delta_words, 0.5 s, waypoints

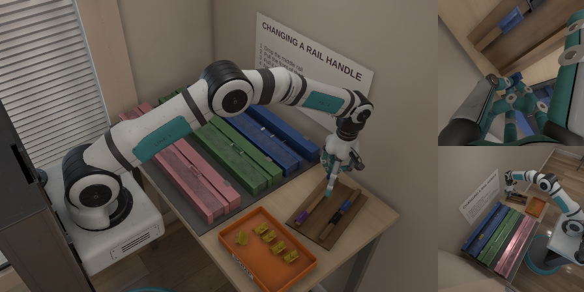R 338 905 848, -4 100 3, -76 -6 65, 9, tips 0 -7 144, 113 -37 129, 9 11 149, -11 11 149, 20 7 93. Base. Camera 942, -2 68 73, 100 3 0

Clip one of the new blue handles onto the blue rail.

R left 1 up 6 away 1 tipaway 0 close 2t500497502i501500501m499496499r500497500l500500501
